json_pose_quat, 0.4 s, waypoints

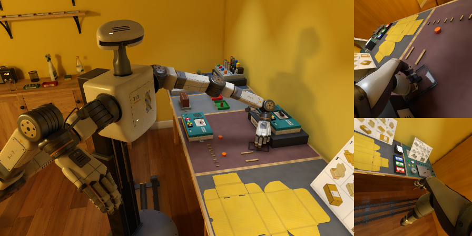R 326 -502 422, 0 0 -100, 100 0 0, 96, tips 15 -12 123, 21 106 124, 4 106 125, -13 107 122, -28 104 102. L 567 459 22, 0 0 -100, -9 100 0, 7, tips 16 -35 124, 24 -58 125, 6 -57 125, -9 -40 61, -20 -39 55. Base. Camera 731 -831 891, -41 78 -48, 90 44 -5
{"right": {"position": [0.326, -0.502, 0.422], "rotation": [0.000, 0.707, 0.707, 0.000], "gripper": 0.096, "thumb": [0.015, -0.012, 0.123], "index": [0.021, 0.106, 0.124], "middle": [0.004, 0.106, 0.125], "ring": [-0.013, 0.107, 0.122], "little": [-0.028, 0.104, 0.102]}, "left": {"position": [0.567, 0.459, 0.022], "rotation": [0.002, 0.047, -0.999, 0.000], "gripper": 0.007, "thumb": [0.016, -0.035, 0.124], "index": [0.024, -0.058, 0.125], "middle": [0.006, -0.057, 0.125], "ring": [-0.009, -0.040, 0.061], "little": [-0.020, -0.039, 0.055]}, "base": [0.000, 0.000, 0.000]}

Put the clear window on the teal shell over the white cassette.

{"left": {"position": [0.563, 0.459, 0.045], "rotation": [0.000, 0.045, -0.999, 0.001], "gripper": 0.000, "thumb": [0.017, -0.047, 0.120], "index": [0.023, -0.052, 0.123], "middle": [0.006, -0.051, 0.122], "ring": [-0.010, -0.040, 0.058], "little": [-0.020, -0.039, 0.053]}}
